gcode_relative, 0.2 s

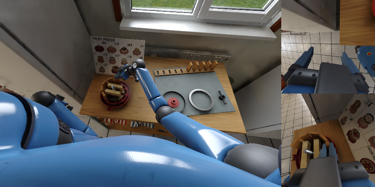R 553 237 152, 7 74 -67, 100 -9 0, 11. L 287 512 168, 23 33 -92, -21 -90 -38, 94. Base. Camera 95 8 785, 47 6 -88, 12 -99 0

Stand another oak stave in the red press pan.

T1 G91 G1 X-0.6 Y-1.1 Z-5.5 A0.0 B0.0 C0.5 S0.0
